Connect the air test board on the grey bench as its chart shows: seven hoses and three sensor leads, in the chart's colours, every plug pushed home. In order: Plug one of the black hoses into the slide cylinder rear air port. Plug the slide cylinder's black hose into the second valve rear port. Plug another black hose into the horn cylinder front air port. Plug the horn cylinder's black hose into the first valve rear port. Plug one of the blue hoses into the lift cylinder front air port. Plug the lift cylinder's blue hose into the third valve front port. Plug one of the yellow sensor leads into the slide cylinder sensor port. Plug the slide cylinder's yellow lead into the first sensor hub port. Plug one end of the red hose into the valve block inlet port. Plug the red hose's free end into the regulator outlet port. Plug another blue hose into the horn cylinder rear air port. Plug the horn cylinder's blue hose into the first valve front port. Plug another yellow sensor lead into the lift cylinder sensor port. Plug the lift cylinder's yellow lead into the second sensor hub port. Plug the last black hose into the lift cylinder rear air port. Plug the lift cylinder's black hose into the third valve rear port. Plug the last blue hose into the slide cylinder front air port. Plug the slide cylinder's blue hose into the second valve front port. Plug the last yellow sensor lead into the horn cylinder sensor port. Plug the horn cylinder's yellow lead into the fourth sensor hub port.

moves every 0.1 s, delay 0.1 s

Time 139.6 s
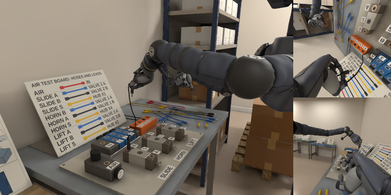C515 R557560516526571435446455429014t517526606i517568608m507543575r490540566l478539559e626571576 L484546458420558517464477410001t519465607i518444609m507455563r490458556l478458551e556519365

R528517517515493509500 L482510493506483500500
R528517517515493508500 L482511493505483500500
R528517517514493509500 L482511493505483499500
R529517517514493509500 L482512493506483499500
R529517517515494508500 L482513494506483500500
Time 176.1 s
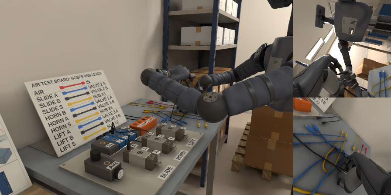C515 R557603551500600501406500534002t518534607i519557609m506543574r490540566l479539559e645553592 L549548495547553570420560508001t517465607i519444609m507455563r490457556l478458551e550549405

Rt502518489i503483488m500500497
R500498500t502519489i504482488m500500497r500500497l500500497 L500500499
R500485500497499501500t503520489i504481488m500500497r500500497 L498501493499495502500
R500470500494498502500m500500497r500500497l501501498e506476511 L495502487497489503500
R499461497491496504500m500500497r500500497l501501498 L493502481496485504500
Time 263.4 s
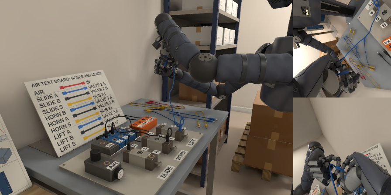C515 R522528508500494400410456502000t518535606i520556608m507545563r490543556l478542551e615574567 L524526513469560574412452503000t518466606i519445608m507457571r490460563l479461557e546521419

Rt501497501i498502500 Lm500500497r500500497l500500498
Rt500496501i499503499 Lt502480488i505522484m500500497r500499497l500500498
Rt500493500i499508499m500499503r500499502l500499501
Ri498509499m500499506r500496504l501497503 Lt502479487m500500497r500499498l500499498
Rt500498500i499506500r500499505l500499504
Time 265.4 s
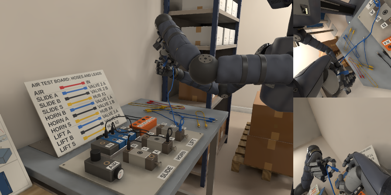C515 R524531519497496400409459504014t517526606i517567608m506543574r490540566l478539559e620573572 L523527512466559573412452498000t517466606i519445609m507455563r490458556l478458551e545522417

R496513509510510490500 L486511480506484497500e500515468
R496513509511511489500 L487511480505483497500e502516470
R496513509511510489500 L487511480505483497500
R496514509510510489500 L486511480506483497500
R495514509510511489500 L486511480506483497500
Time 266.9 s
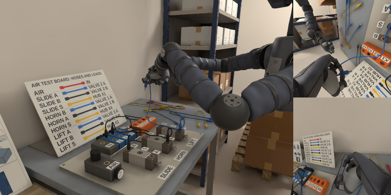C515 R514557535464563431412503548014t517526606i517567608m506543574r490540566l479539559e625538593 L498545478421553531453480414000t517466606i519445609m507455563r490458556l478458551e554545379

R493514508510510489500 L485511481505483497500
R493514507511510489500 L485511481505483497500
R494514507511510489500 L485511481506483497500
R493514508511510489500 L485510481506483497500
R493514507511510489500 L485510481505483498500
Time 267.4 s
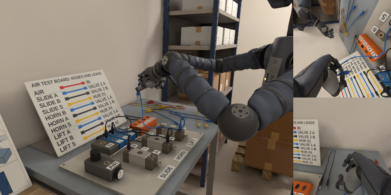C515 R511565541468582452425509566014t517526606i517567608m506543574r490540566l479539559e614539589 L489551467417555510483492402000t517466606i519445609m507455563r490458556l478458551e558550375

R493515507511510489500 L484511481504482498500
R493515508510511490500 L484512481505482497500
R493515508510511490500 L486516483505484497500
R493515507511510489500 L489526486504487498500
R493515507511510489500e474495480 L491533490503491499500
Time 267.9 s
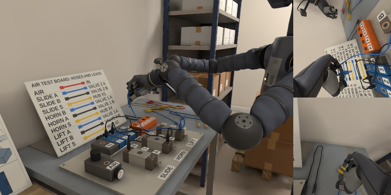C515 R507574546479595475442508581014t517526606i517567608m506543574r490540566l479539559e601538581 L480558456421560489515501401000t517466606i519445609m507455563r490458556l478458551e560556375

R492515508511510489500 L495535494501495500500
R492517508510510489500 L499533498500498500500
R494523506509509490500 L501531500
R495529505508507493500 L500525500
R498531503 L500513500
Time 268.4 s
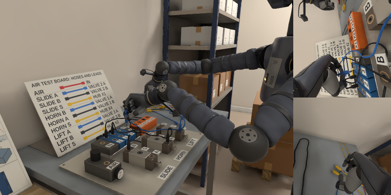C515 R504584551497600496459502591014t517526606i517567608m506543574r490540566l479539559e588538569 L478576452423562483524504403000t517466606i519445609m507455563r490458556l478458551e566564375

R500527501501501499500
R501515501
L501500500
hold
hold
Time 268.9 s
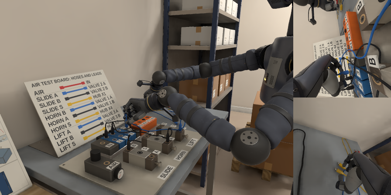C515 R504595552500600500462500593014t517526606i517567608m506543574r490540566l479539559e586542565 L478580452423561483524504403000t517466606i519445609m507455563r490458556l478458551e567566375

hold
R501509501500499500500 L500500493500500502500
R503517501500498500500e503504502 L501501487500500504500
R504516498 L500504489500500504500
R504511494 L499505494
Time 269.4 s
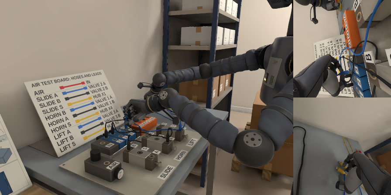C515 R504599552500600500461500592014t517526606i517567608m506543574r490540566l479539559e587543565 L478580450421559483524504403000t517466606i519445609m507455563r490458556l478458551e568566373

R505509491 L497504499
R505507490 L495501503
R506505490500500500500 L492500505
R504498493 L490500507
R496488508500503500500 L491500508
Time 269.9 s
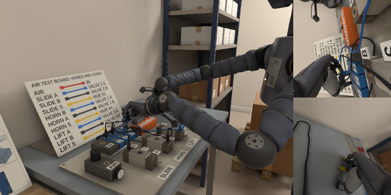C515 R507603548500600500460500592014t517526606i517567608m506543574r490540566l479539559e587546564 L476581449420558483524505403000t517466606i519445609m507455563r490458556l478458551e568566373

R488482525500506500500 L494499508
R486485531500507500500 L497499509
R487491528500507500500 L500500510
R492496516 L504499506
R498498505500502500500 L508497501
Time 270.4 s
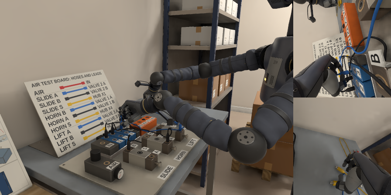C515 R502597559500600500470500595014t517526606i517567608m506543574r490540566l479539559e585542564 L473581454420558483524505403000t517466606i519445609m507455563r490458556l478458551e566566378

L511497495
L512499493
L508500495
hold
hold
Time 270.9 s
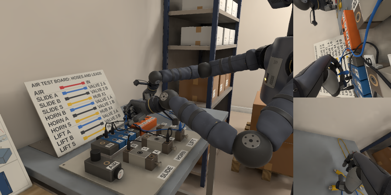C515 R501596560500600500471500596014t517526606i517567608m506543574r490540566l479539559e585542563 L478580452420558483524505403000t517466606i519445609m507455563r490458556l478458551e568567375

R499508503500498500500 L500502501500500501500
R499515505500497500500 L501504501500500502500
R500517504500498500500 L501506500
R500515501500499500500 L500507500
R500508500
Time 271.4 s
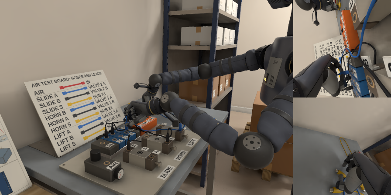C515 R501601561500600500469500595014t517526606i517567608m506543574r490540566l479539559e585544563 L478582453419556483524505403000t517466606i519445609m507455563r490458556l478458551e569569375

R500503499
L500502500
hold
hold
R499500500 L500505499
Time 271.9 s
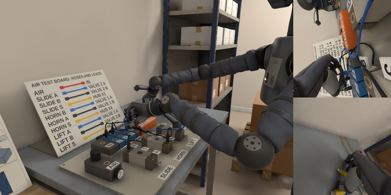C515 R501604561500600500468500595014t517526606i517567608m506543574r490540566l479539559e585545562 L478583453419556483524505403000t517465606i519445609m507455563r490458556l478458551e569569375

R498500500500499500500t500504500i500496500 L500508499
Rt500505500i500495500e498497500 L499510498
L499512498
Ri500495500 L499513497
Rt500502500i501495500 L500515497
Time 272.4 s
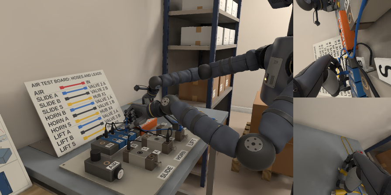C515 R500604561500600500467500595008t517530606i518563608m506543574r490540566l479539559e585544563 L478584452419556483524506403000t516465606i519445609m507455563r490458556l478458551e570570375

R498501499i501495500 L499517496
Rt500502500i501495500 L499519495
Rt500503500i500495500
Rt500501500i500499500
Rt501507496i501493496m500500499r500500499l500500499
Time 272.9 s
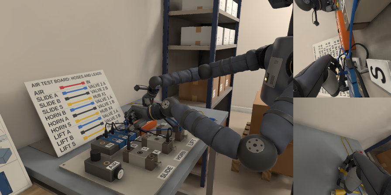C515 R500603561500600500467500595002t517533607i519557608m506543574r490540566l479539559e585544562 L478586452418555484523507403000t514465606i518445609m507455563r490458556l478458551e571571375

R499501500t502515491i503487490m500500497r500500497l501500497
Rt503520487i504482486
Rt503518489i504483488m500500497r500500497
Rt503519490i504481489m500500497r500500497l501501498
Rm500500497l501501498 L500510497
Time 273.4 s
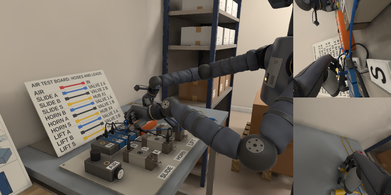C515 R501604561500600500467500595000t518536604i519556606m506543571r490540563l479539557e585544562 L478586452418555484524507403000t514465606i518445609m507455563r490458556l478458551e571571375

Ri504481488m500500497r500500497l500500498 L500504498
Rm500500497r500500497l500500498 L499500500
L499498501
Rm500500497r500501497l500501498 L500498501
hold
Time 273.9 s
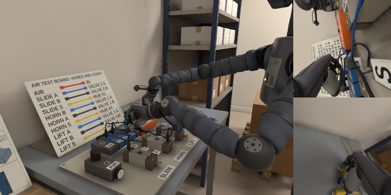C515 R500604561500600500467500595000t517536605i519556608m506544566r490540559l479540553e585544562 L478586452419557483524505403000t516465606i519445609m507455563r490458556l478458551e570570376

L500498500
Ri504481486m500501498r499501499l500501499
hold
hold
Rr500501499
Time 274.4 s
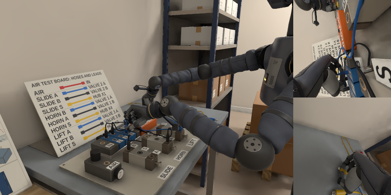C515 R500604561500600500467500595000t517536605i519556608m506544563r490542557l478541551e585544562 L478585452419556483524505403000t516465607i519445609m507455563r490458556l478458551e570570376

L500497500
hold
hold
L501500501
L501501501r500499500
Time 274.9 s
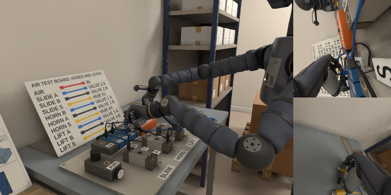C515 R500604561500600500467500595000t517536605i519556607m506545563r490542556l478541551e585544562 L478585452419556483524505403000t517465607i519445609m507455563r490458556l478458551e570570376

Lt503484492i504516488m500500502r500500502l501501502
Lt502496497i501501495m500501507r500501503
Lt501505500i499491498r500502508l501503507
L500501500t501506500i499489499m500501505r500501505l500502504
Lt501507501i499490500m499500507
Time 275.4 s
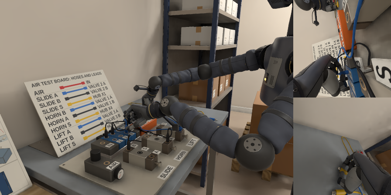C515 R500604561500600500467500595000t517536605i519556607m506545563r490542556l478541551e585544562 L478585452419556483524505403004t517468606i518441607m507456569r490459562l479460556e570570376

Lt500503500i499496500m499500507r500500502l500500502
hold
R500498500 L501501500500500499500t500499500m500499501r500500502
R500485500 L504499501501500495500i500501500m500499499r500500502l501500501
R501471500500499500500 L507496501502500490500l501500501
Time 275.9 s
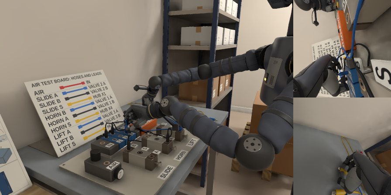C515 R500603561500600500467500595000t517536605i519556607m506545563r490542556l478541551e585544562 L478586453420558483524505403012t518472606i517434607m506457575r490459565l478461558e570570376

R504463500502496502500 L508495502503500487500m500500499
R506463501505493505500e511485520 L509494502503500486500
R508469501506491507500e513488521 L510492503503500485500
R509476501507490507500e515491520 L511487505504500484500
R509478501507490507500 L512478508504500483500
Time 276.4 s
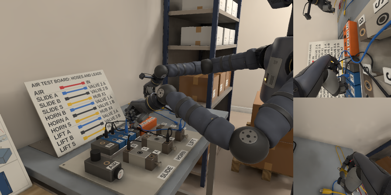C515 R503584562491599507457490590000t517536605i519556607m506545563r490542556l478541551e589537571 L484583454437577487525504403011t518471607i517434607m506456574r490459566l479461559e566565376

R510478501507489508500 L513470509504502483500t500501500i500499501
R510479501507489508500 L514467506506507487500
R510479501507489508500 L515468501507512492500i500499500
R510478500507489507500 L513471496507515495500
R509477500507490507500 L512475495508516497500
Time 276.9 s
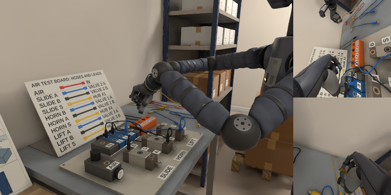C515 R507572563474595518443470576000t517536605i519556607m506545563r490542556l478541551e600534581 L492567457457590502513509401012t518472607i517433608m506456574r490459566l479461559e560557377

R509478501507490508500 L511477495508517498500
R509479502507489508500e521490515 L511479496508517498500
R510479502507489508500 L513482496508516498500
R511477502507489508500 L514486497508516498500
R513475501507489508500 L514491498508517498500
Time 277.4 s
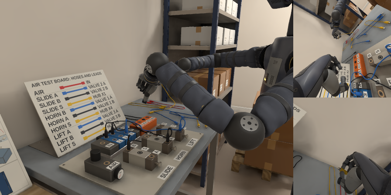C515 R512560563456587523435451558000t517536605i519556607m506545563r490542556l478541551e611530589 L500556456465589528483523404013t518472607i517433608m506456574r490459566l479461559e560554373

R514473502507490508500 L515495499508517497500
R515470503507490508500 L516497499508516497500
R516468503508489508500 L516498500508516498500
R519465504507489508500 L517499500508517498500
R520463504507489507500 L517498500508517498500
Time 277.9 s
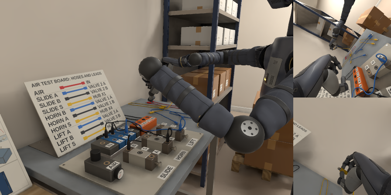C515 R520543565439575525434434536000t517536605i519556607m506545563r490542556l478541551e626526596 L509553456481584551455539419013t518472607i517433608m506456574r490459566l479461559e561557374

R520462504507490507500 L516498500507516498500
R521462504506490507500 L515498501507516498500
R521463504506490507500 L515499501507517498500
R521462505506490507500 L516498501508517497500e496500510
R520462505506490507500 L516498501508516497500
